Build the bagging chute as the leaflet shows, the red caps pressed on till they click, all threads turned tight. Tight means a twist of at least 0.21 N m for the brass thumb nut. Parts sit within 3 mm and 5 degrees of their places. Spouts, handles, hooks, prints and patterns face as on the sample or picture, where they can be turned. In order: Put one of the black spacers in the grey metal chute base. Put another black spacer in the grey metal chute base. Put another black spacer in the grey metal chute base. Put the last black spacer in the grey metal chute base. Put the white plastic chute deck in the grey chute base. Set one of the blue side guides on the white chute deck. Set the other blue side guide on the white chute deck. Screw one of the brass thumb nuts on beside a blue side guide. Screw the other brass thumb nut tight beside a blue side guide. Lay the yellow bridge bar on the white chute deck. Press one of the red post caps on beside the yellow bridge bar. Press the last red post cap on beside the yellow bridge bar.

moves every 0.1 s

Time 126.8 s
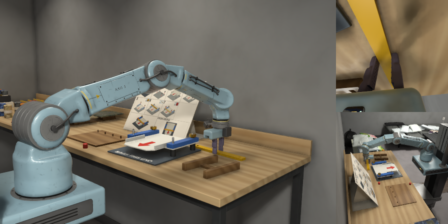C509 R553593583500600501575499567025e488517540

hold
hold
hold
hold
R500488500
R498476500
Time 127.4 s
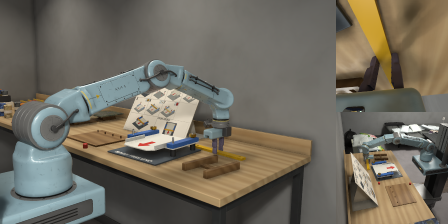C509 R553592583500600500575500567025e488516540

R492463500500499500500
R485458501500498500500
R475459501500497500500
R467463500
R460470501499498501500
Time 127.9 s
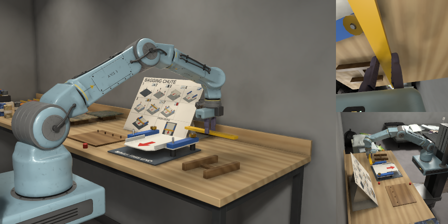C509 R543571583501600501572499569025e478497539

R456476501499497501500
R454482501500497500500
R452486501500498500500
R451491501499498501500
R450494501499497501500
